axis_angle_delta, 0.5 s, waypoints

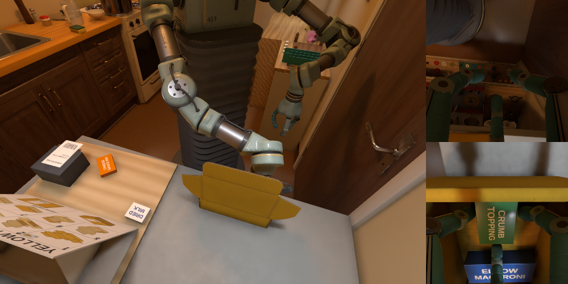R 582 -108 23, 0 0 -100, 29 -96 0, 67, tips 0 -42 147, 36 20 147, -36 21 146. L 381 170 82, 0 0 -100, 14 99 0, 41, tips 0 29 146, 24 -14 147, -25 -15 147. Base. Camera 819 -387 649, -62 32 -72, 43 90 3

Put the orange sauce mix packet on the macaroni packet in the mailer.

right position: -2.3 -1.2 9.3; rotation: 0.00 -0.03 1.00 4.0; gripper: 7.1; thumb: 0.0 -0.2 0.0; index: 0.2 0.1 0.0; middle: -0.1 0.1 0.0
left position: 0.0 0.0 0.0; gripper: 4.2; thumb: 0.0 0.0 0.0; index: 0.0 0.0 0.0; middle: -0.1 0.0 0.0
base: 0.0 0.0 0.0
